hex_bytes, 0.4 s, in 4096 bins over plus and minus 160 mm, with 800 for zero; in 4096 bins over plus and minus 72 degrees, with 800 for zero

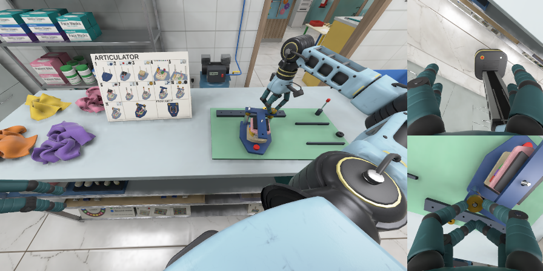R 283 384 483, 0 100 0, -93 -1 -36, 19, tips 17 -18 130, 19 18 131, -19 5 126, -19 -5 126. L -344 298 53, 0 100 0, 84 0 55, 112, tips 19 66 131, 19 -66 131, -19 -66 131, -19 66 131. Base. Head -33 50. Camera 512, 0 76 65, 100 0 0

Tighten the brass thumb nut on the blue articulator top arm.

8007FC7FF7FF7FF814F4F7F271D87880094C8EB8008CD88E80072E89B800800800800800800000800800800800800800800800800800800800800800800800800
